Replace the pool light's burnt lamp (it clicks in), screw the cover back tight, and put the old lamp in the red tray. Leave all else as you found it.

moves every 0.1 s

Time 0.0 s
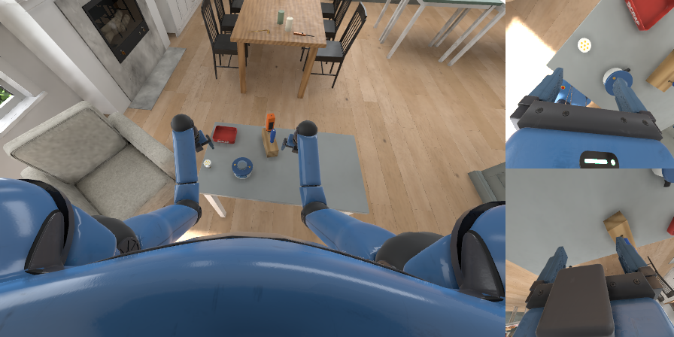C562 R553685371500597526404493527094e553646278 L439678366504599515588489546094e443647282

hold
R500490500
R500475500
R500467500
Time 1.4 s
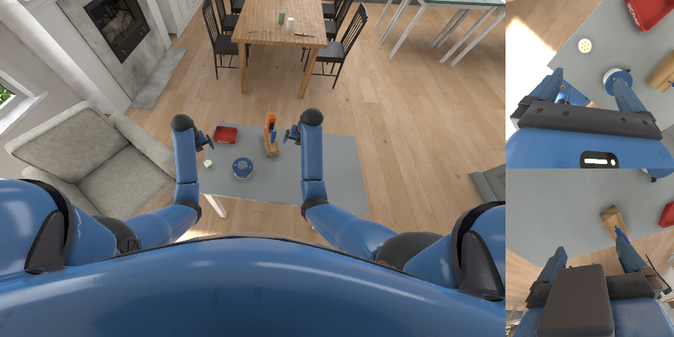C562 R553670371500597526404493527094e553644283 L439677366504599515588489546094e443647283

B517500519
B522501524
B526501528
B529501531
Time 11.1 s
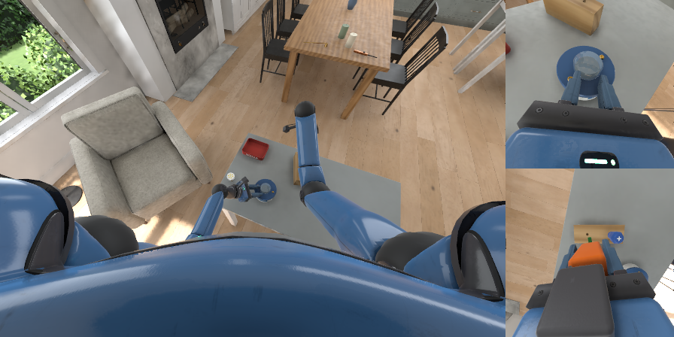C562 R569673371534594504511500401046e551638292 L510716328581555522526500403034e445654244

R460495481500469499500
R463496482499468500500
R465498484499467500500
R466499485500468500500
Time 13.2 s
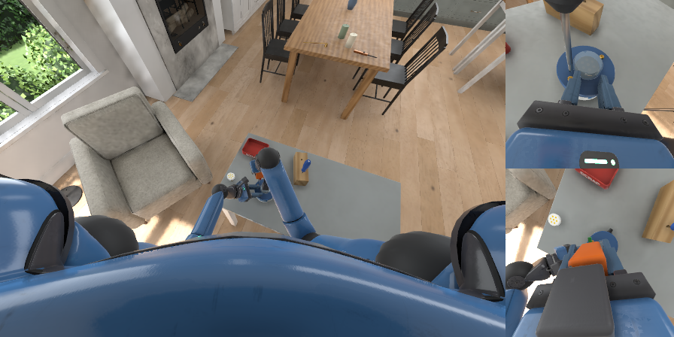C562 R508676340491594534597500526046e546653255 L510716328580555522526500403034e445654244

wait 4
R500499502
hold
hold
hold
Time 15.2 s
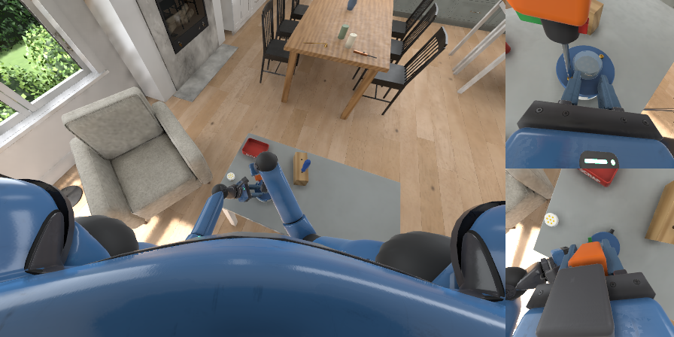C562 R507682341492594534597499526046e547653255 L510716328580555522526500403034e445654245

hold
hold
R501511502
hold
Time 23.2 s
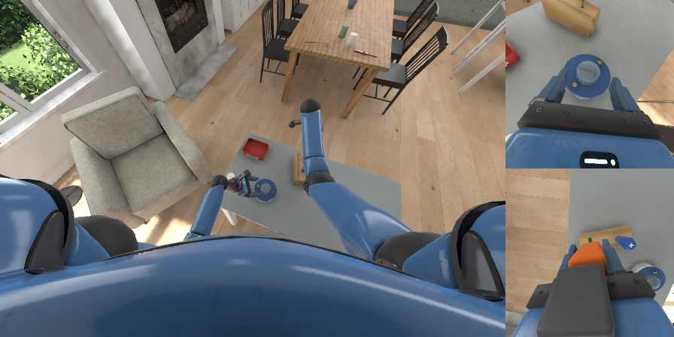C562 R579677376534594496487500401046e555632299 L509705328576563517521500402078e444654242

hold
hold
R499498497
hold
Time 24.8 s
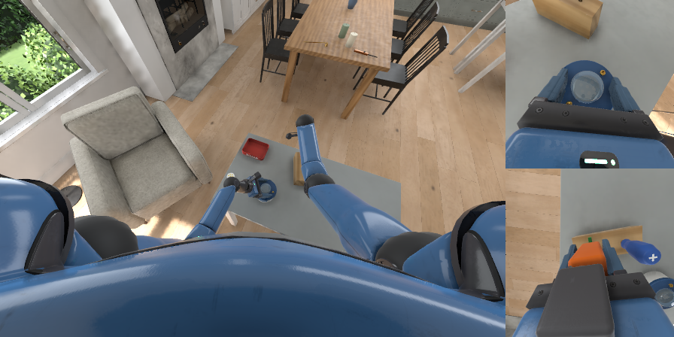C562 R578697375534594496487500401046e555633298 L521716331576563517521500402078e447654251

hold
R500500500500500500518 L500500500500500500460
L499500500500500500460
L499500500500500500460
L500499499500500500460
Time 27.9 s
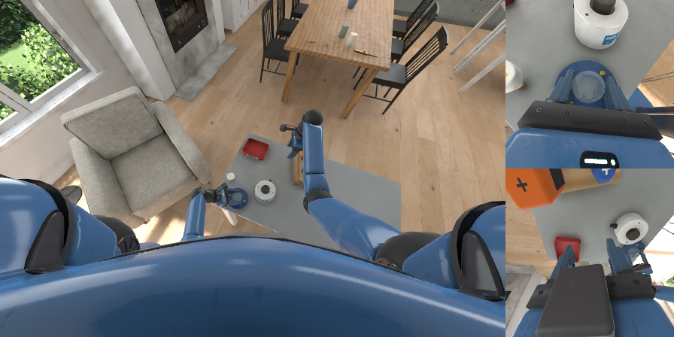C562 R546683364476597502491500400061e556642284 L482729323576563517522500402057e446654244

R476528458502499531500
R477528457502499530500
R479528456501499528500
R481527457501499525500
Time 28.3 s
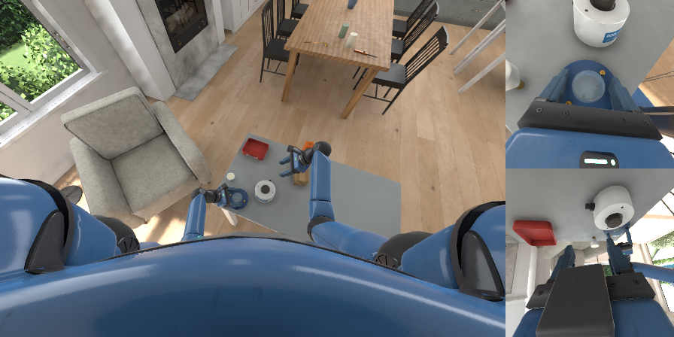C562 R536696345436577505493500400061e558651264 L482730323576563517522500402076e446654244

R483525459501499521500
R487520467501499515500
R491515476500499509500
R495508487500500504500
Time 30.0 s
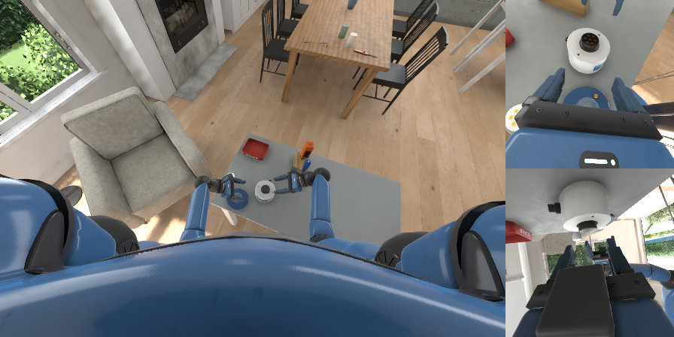C562 R529705330419559505494500400061e556653252 L494711327580560505506500400088e446654246

L546480513500512496500
L537485510500509497500
L527489507500506498500
L515494504
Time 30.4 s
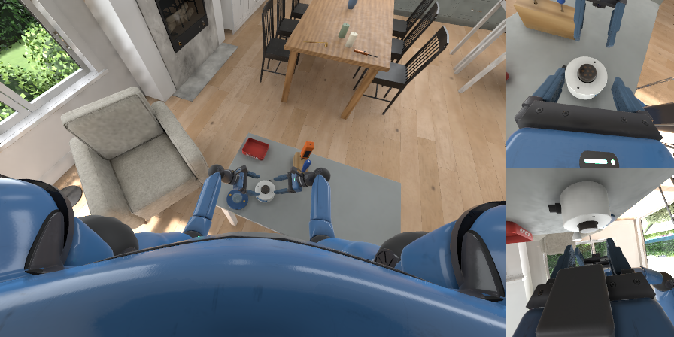C562 R529705330419559505494500400061e556653251 L508705331582558495494500400088e447653257

hold
hold
hold
hold
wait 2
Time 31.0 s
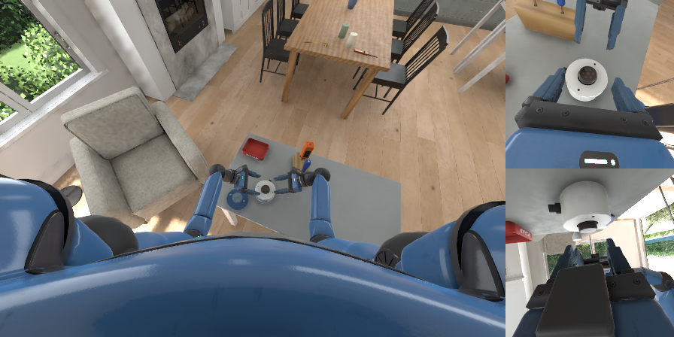C562 R529705330419559505494500400061e556653252 L509705331582557495494500400088e447653257

R490506501
R479513502
R473518502
R474520502
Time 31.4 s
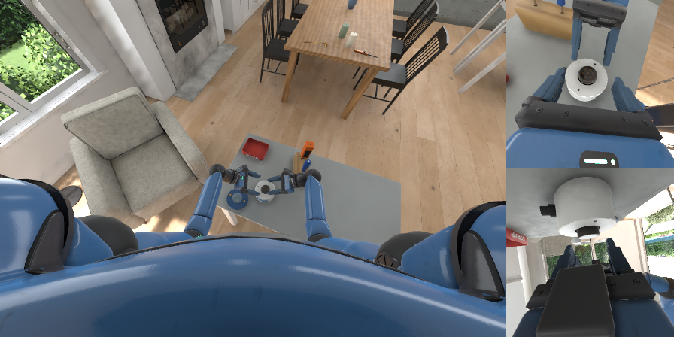C562 R520712331419559504494500400061e555653253 L509705331582557495494500400088e447653258

R481518501
R489514501
R495507500
hold
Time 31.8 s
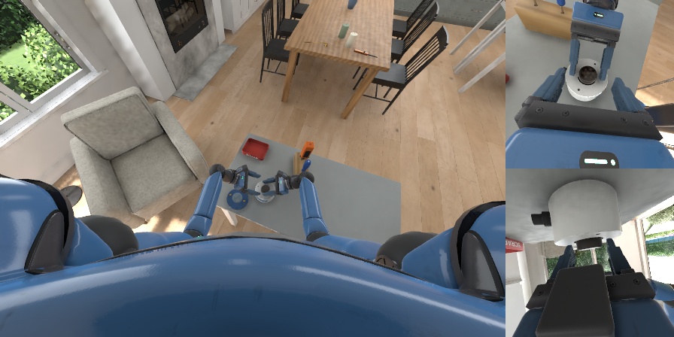C562 R515717331419559505494500400061e555653254 L509705331582557495494500400088e447653257

hold
R500500500500500500460
R500500500500500500460
R500500500500500500460
R500500500500500500460
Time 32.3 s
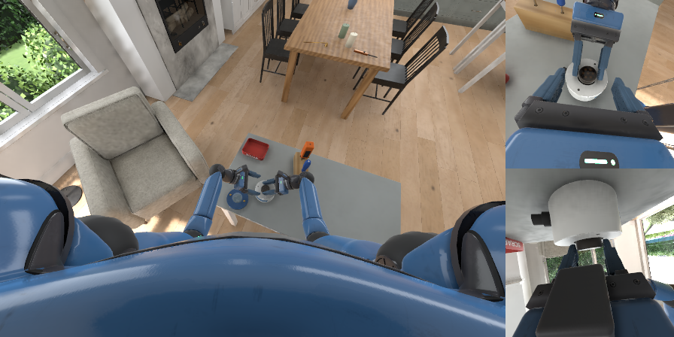C562 R515717331419559505494500400044e555653254 L509705331582557495494500400088e447653258

R500500500500500500460
R500500500500500500490
R500500500500500500490
R500500500500500500490
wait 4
L511508500
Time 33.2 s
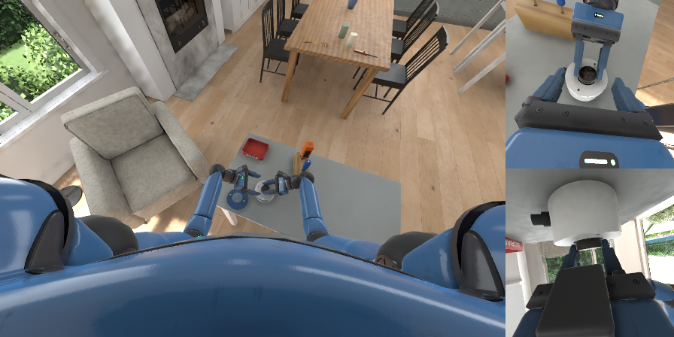C562 R515717331419559505494500400043e555653254 L509705331582557495494500400088e447653258

L522518500
L523523500
L518525500
L512523499
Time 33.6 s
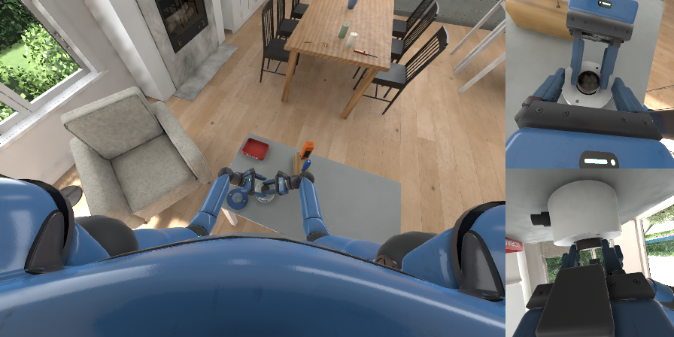C562 R515717331419559505494500400043e555653254 L518715331582557494494499400088e450653262

R500498501 L506518499
R500491501 L502511499
R500483501
R500478500
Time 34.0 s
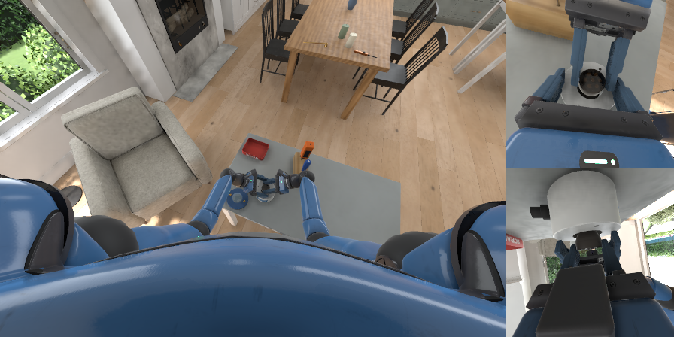C562 R515713332419559505494500400043e555653254 L520717332583556495494500400088e451652266

R500478501
R500479502
R500481502
R500488502
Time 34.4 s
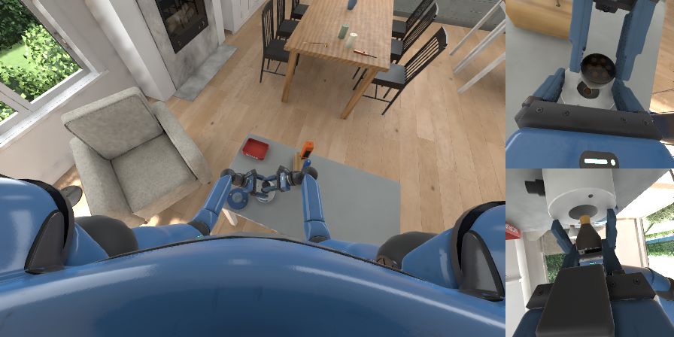C562 R515704332419559505494500400043e555653251 L520717332583555495494500400088e451652266

hold
hold
hold
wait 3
R500501503
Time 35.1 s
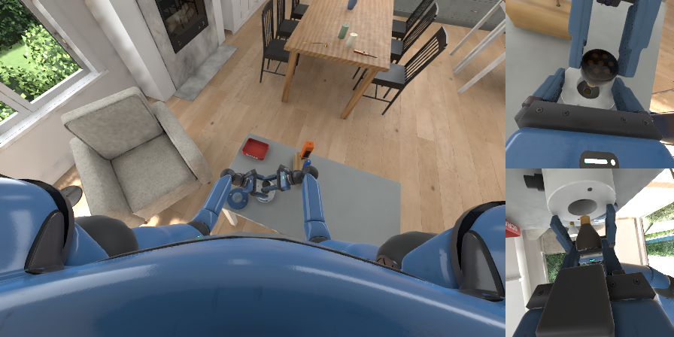C562 R515703332419559505494500400043e555653251 L520717332583555495494500400088e451652266

hold
R501500503
hold
hold
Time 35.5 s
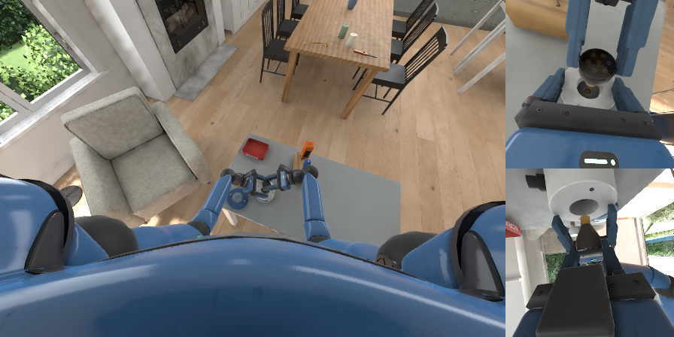C562 R515703332419559505494500400043e555653252 L520717332583555495494500400088e451652266

R511496492 L492507497
R523492481 L485501497
R533499471 L478492498
R540510464 L471483502500500501478
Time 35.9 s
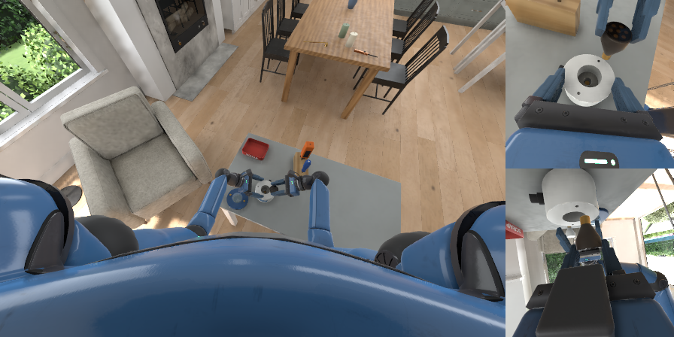C562 R527702321419559505494500400043e554654243 L512714331582557495494500400088e449653261

R542521462 L458483507500496501500
R539529464 L447487513500491501500
R530533471 L440493518500488500500
R520533480 L436497521500485500500
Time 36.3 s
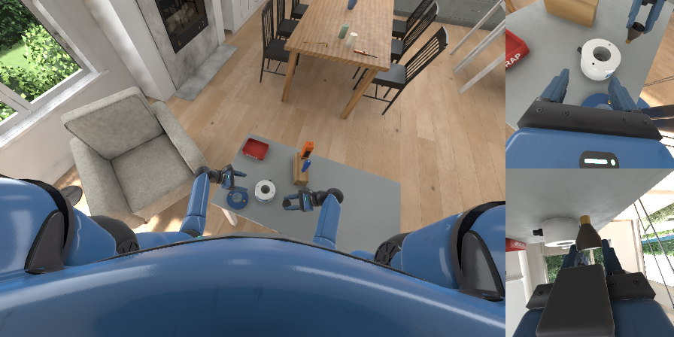C562 R542714308419558505494500400043e552654239 L488710338582557507509500400067e445653258

R510526490 L435499522500485501500
R503517497 L439500521500486501500
R501510500 L449501518500489500500
R500507500500500499521 L462501512500494500500
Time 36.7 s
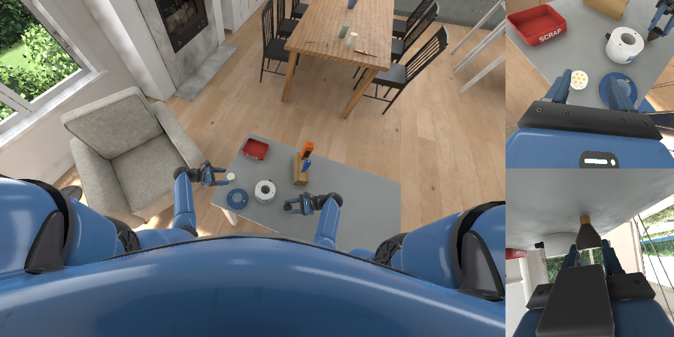C562 R543721306419559505494500400043e553654240 L464710347579557522527500404066e442653260

R500504500 L480500506500497501500
L494500502
hold
hold
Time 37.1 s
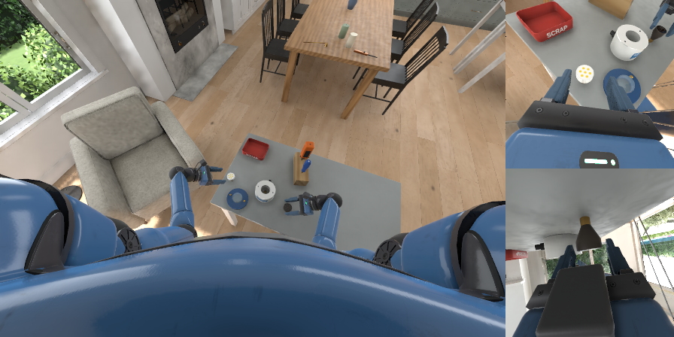C562 R543722306419559505494500400064e554654241 L461710348578558523528500404066e440653262

hold
hold
hold
hold
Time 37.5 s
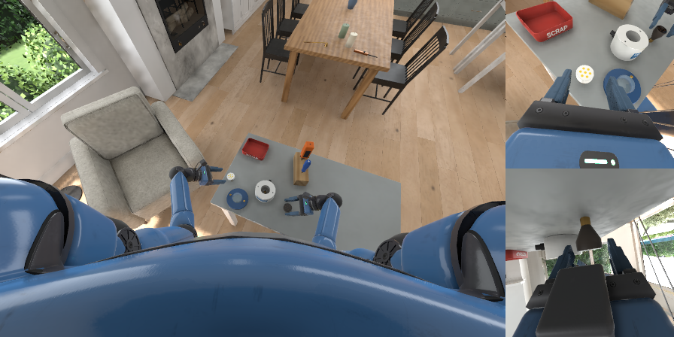C562 R543722306419559505494500400064e554654241 L461710348578558523528500404066e441653262

L500500500
R500499498
hold
R500500499
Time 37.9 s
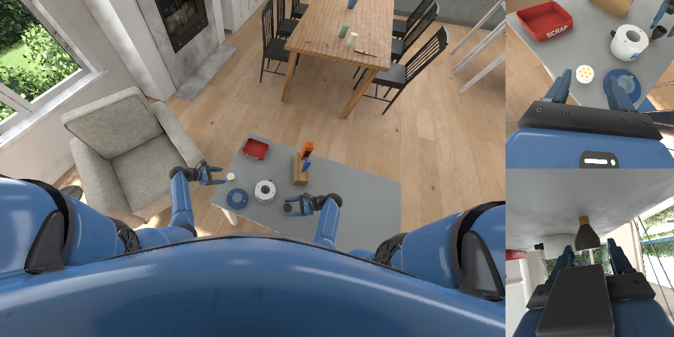C562 R543722305419559505494500400064e553654240 L461710348578558523528500404066e440653262

hold
hold
R509486499 L509506505
R517472502501500499504 L518513510
R519466515506501493500 L522518512
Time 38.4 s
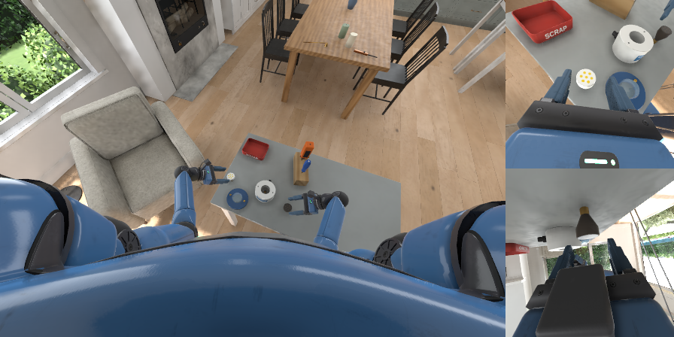C562 R548714307421561506494502400064e553654240 L466714351578558523528500404066e441652264

R517464529510502487500 L522520511
R515463541514503480500 L517518508
R514462549516505475500 L510513504500500500460
R513462552514508472500 L504507501500500500460
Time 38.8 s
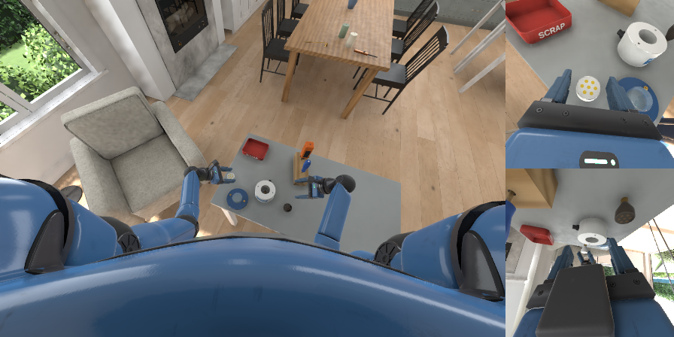C562 R555697325446581525492524403068e552654238 L473721354578558523528500404066e441651270

R514463552511510471500 L500502500500500500460
R515465551504510470500
R515467550496511470500 L500499500500500500460
R514469550489510472500 L500500500500500500460
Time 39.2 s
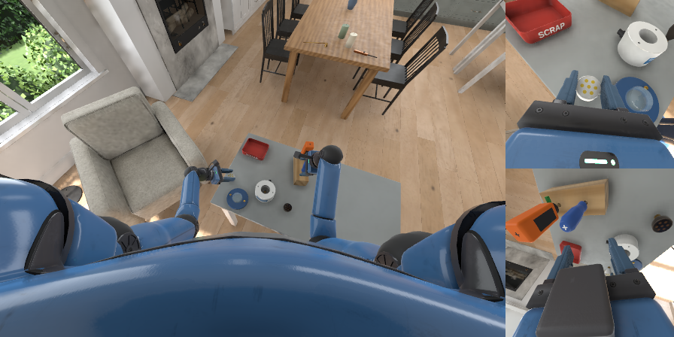C562 R562682348492595530491529405068e555653252 L473721354578558523528500404043e441651271

R514473549485509474500 L500500500500500500490
R513479547483507477500 L500500500500500500490
R511485544483505480500 L500500500500500500490
R509491539486502484500
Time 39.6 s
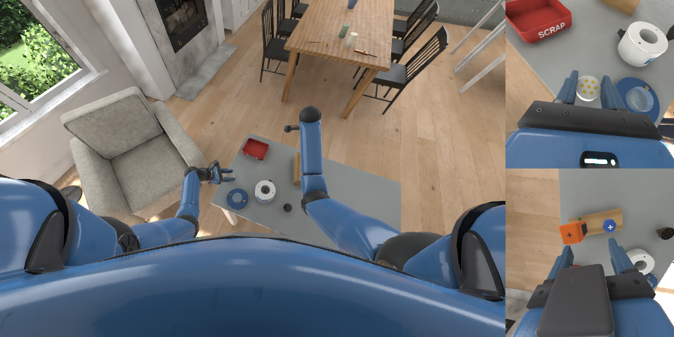C562 R568673368526597504487507401068e554641286 L473721353578558523528500404043e441651270

R508499533490501488500
R506503521494500493500
R503502508
R501501501500500500500
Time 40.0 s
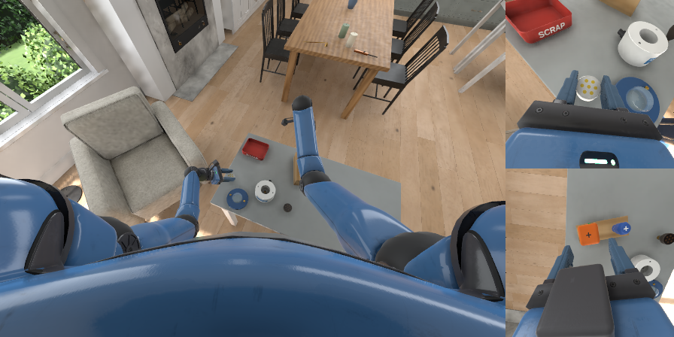C562 R570674376534594495487500401068e552631300 L473721353578558523528500404043e441651270

R501500499
hold
hold
hold
L500494500
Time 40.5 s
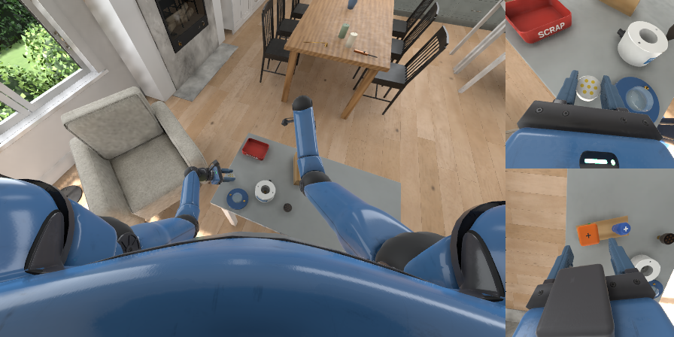C562 R570674376534594496487500401068e552632300 L473721353578558523528500404043e441651270

L502487499
L509481491500502500500
L519476482500504500500
L530476473500506499500
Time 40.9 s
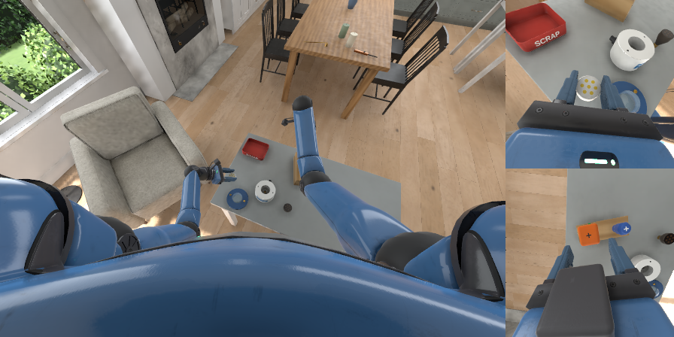C562 R570674376534594496487500401068e552632300 L477713349579558521525500403043e443653263

L536477466500508499500
L538480464500508499500
L536483466500507499500
L529487473500506499500
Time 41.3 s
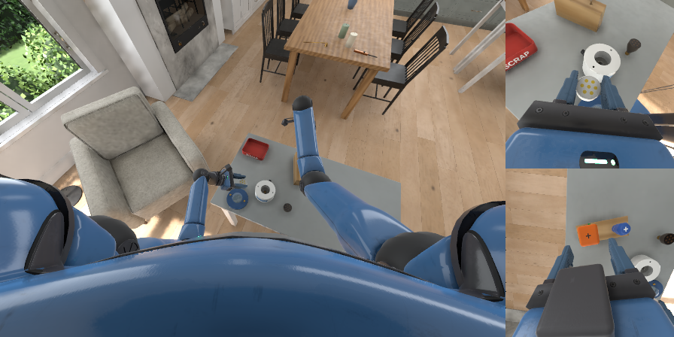C562 R570674376534594496487500401068e552632300 L493704334581558512515500401043e446654249

L520491481
L511495489500502500500
hold
hold
